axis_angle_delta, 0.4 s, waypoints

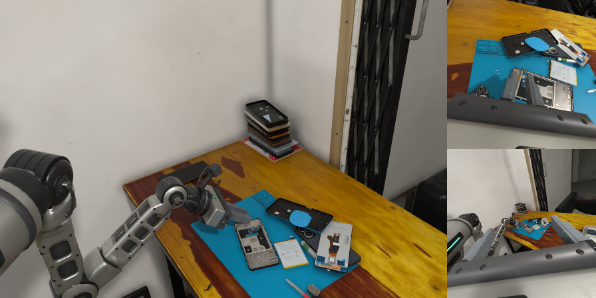R 401 -118 397, 2 100 -7, 100 -3 -6, 110. L 343 499 47, 69 42 -60, 53 -85 2, 18. Camera 513 -225 699, -24 82 -52, 97 23 -8

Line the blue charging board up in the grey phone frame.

right position: 0.0 0.0 0.0
left position: 2.2 0.5 -1.5; rotation: 0.58 -0.72 -0.37 0.1
